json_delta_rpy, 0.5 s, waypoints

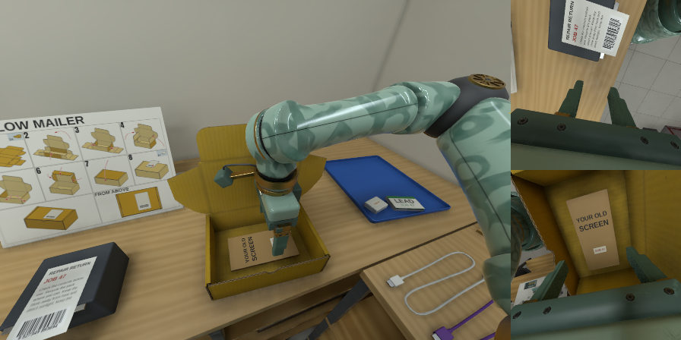R 393 -132 102, 0 1 -100, 99 -14 0, 92. L 384 330 170, 0 -1 -100, -100 0 0, 40. Base. Head -20 37. Camera 203 -29 413, 75 -27 -60, -34 -94 0

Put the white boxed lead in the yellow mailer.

{"right": {"position": {"x": -21.7, "y": -200.3, "z": 11.5}, "rotation": {"roll": 0.0, "pitch": 0.0, "yaw": -18.6}}, "left": {"position": {"x": 0.0, "y": -0.7, "z": 0.3}, "rotation": {"roll": 0.1, "pitch": 0.0, "yaw": 0.0}}, "head": {"pan": 0.2, "tilt": 0.0}}
